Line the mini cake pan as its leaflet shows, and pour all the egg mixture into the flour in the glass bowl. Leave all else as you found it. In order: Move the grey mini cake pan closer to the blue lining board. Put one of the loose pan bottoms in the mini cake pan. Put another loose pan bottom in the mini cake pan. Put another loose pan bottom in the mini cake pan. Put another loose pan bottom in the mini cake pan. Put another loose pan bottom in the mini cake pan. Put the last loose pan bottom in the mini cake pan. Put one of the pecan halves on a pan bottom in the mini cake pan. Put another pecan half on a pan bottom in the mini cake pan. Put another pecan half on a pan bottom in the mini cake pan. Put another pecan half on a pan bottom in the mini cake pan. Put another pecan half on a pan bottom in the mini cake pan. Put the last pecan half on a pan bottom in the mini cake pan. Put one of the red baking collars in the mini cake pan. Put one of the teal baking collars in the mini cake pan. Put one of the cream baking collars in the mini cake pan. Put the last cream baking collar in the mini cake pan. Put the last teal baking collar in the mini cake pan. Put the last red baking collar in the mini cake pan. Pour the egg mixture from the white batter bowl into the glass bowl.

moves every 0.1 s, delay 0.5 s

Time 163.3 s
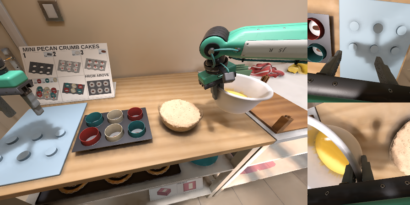C538 R563567350537593506408537487012e621509296 L402564318500600500400500490071e342538252 E499538

R454492509502510507500e467495517
R454492509502509507500e467496515
R453493509501509507500e466498514
R453493509501510507500e466499514
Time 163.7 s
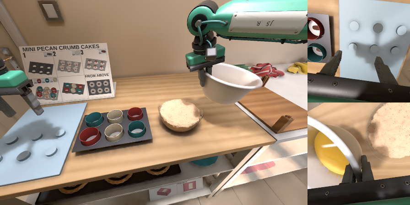C538 R545557354526596503404526499012e609504301 L402564318500600500400500490071e342538252 E499538

R454492509501510507500e466499512
R454492509501510507500e466500511
R454492509502510507500e466501510
R454492509502509507500e465502509
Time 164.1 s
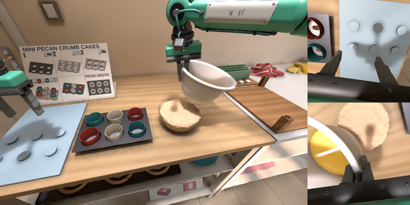C538 R524555358514599502402514514012e595503308 L402564318500600500400500490071e342538252 E499538

R456492509501509507500e465503508
R461493508501509506500e469503506
R469494506501507505500e474502504
R484496503e484502502
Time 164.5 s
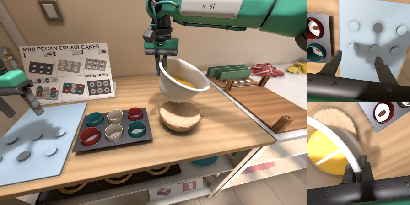C538 R503552363501600502405501530012e582503312 L402565318500600500400500490071e342538252 E499538

R497497500500501500500e492501501
Re496501501
hold
hold
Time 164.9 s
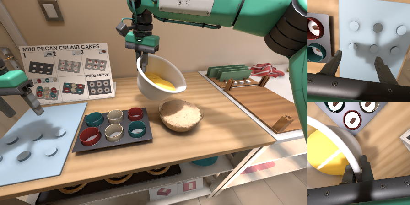C538 R486550367491599505410490542012e570504315 L402565318500600500400500490071e342538252 E499538

hold
R502498499499500498500
hold
R502499498
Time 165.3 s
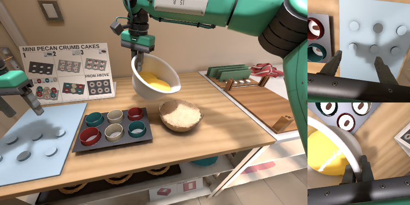C538 R484550367490599505410489542012e568504315 L402564318500600500400500490071e342538252 E499538

R502498498
hold
hold
hold
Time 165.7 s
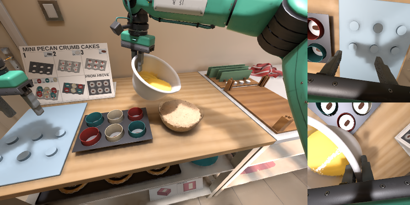C538 R484550368491599504410490542012e568504315 L402564318500600500400500490071e342538252 E499538

hold
hold
hold
hold
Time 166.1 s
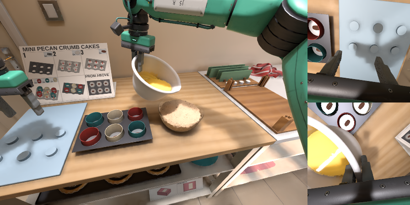C538 R484550368491599505410490542012e568504315 L402564318500600500400500490071e342538252 E499538

R504493497502500504500
R507488496504500510500
R510487495505501512500
R510489495505501511500
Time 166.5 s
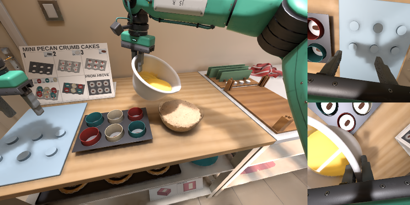C538 R484550368491599505410489542012e568504315 L402564318500600500400500490071e342538252 E499538

R509492495505500509500e528502494
R508494495504500509500e526503494
R509493496503500508500e524504494
R510492496503500507500
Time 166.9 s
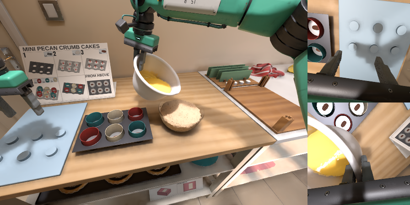C538 R486547367477597511413475542012e579504314 L402564318500600500400500490071e342538252 E499538

R510491495503500506500
R510491494503500507500
R510492494503500507500
R511493494504500507500
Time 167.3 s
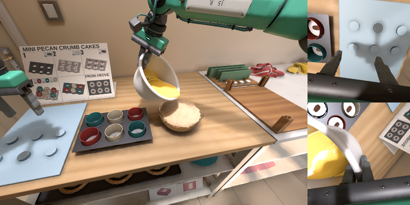C538 R489545365462591518418458539012e592506311 L402564318501600500400501490071e342538252 E499538

R512493494504500507500
R512494493503500507500
R512494494503500507500
R512495494503500507500
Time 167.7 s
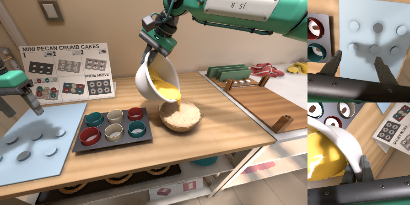C538 R493543364452584523424446537012e601508308 L402564318501600500400501490071e342538252 E499538

R513495493503500508500
R513494493504500508500e522511490
R513492493504500508500e522511489
R513490493504500509500e524513488
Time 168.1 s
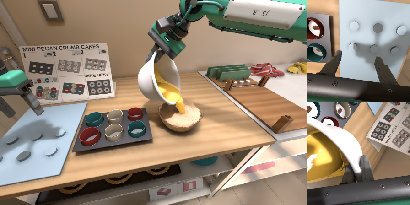C538 R497541362442576528431435533012e612512305 L402564318501600500400501490071e342538252 E499538

R515490493505500511500e525516487
R517490492505499512500e527518485
R519491490506499512500
R520491490506500513500
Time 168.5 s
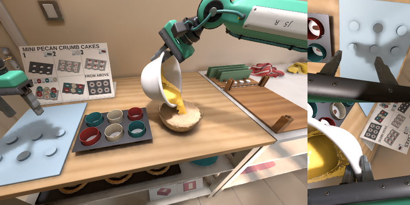C538 R502538359433566533440425528012e621516300 L402564318501600500400501490071e342538252 E499538

R522491489507500515500
R524490488507500516500
R524491488507500516500
R523492488507500515500
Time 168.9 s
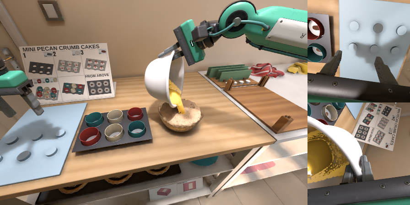C538 R509535356422550537455413521011e633524293 L402565318500600500400501490071e342538252 E499538

R522493488507500514500
R522494489507499514500
R519496491506500512500
R515498493504500509500
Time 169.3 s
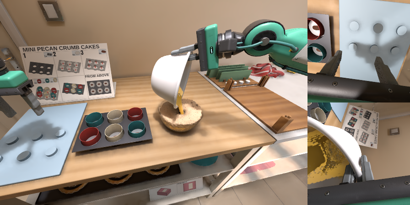C538 R519531351413526542477403511011e645537283 L402565318500600500400501490071e342538252 E499538

R510498493503500507500
R506499495502500505500
R503498497502500503500
R501499498501499502500
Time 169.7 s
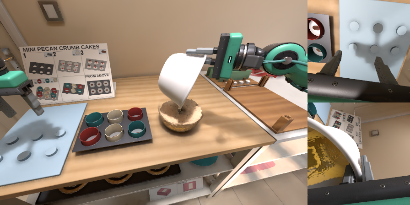C538 R528529347410504543496400501011e652550274 L402564318500600500400500490071e341538252 E499538

hold
hold
hold
hold
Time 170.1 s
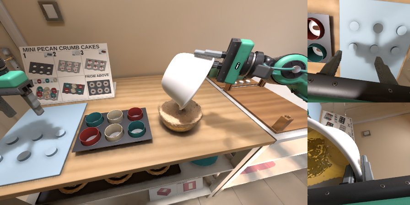C538 R531529346410496543504400498011e654555270 L402565318500600500400500490071e342538252 E499538

R500498499501500501500
hold
hold
hold
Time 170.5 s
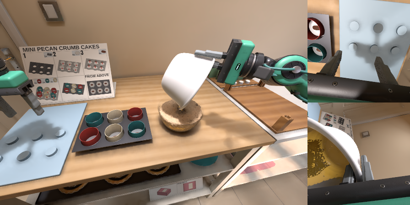C538 R531529345410495543505400498011e654556271 L402565318500600500400500490071e342538252 E499538

hold
hold
hold
hold
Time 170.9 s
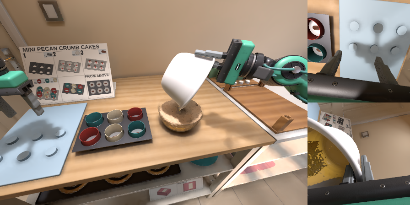C538 R531529346410494543505400497011e654557271 L402565318500600500400500490071e342538252 E499538

hold
hold
hold
hold
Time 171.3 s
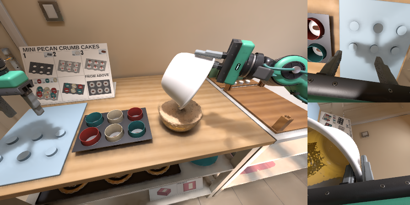C538 R531529346410494543505400498011e654557271 L402565318500600500400500490071e342538252 E499538

hold
hold
hold
hold
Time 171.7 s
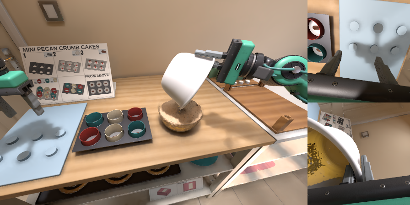C538 R531529346410494543505400498011e654557271 L402565318500600500400500490071e342538252 E499538

hold
hold
hold
R499499498
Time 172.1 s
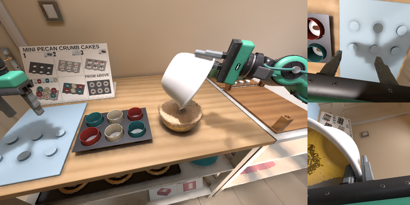C538 R531529346410494543505400498011e654557271 L402565318500600500400500490071e342538252 E499538

R498498498
R499498499
hold
hold
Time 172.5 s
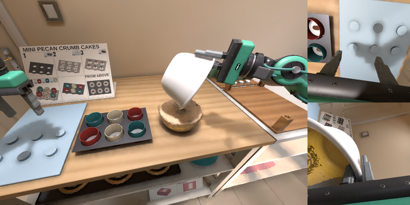C538 R531529346410494543505400498011e654557271 L402565318500600500400500490071e342538252 E499538

hold
hold
hold
hold
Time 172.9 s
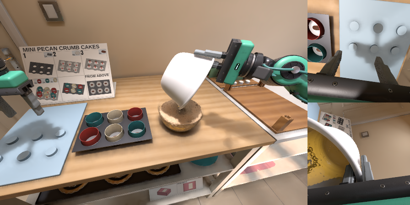C538 R531529346410494543505400498011e654556271 L402565318500600500400500490071e342538252 E499538

hold
hold
hold
hold
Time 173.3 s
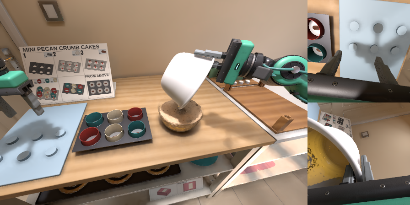C538 R531529346410494543505400498011e654556271 L402565318500600500400500490071e342538252 E499538

hold
hold
hold
hold
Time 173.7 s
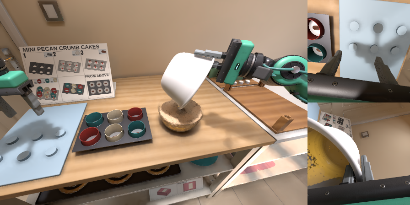C538 R531529346410494543505400498011e654556271 L402565318500600500400500490071e342538252 E499538

hold
hold
hold
hold
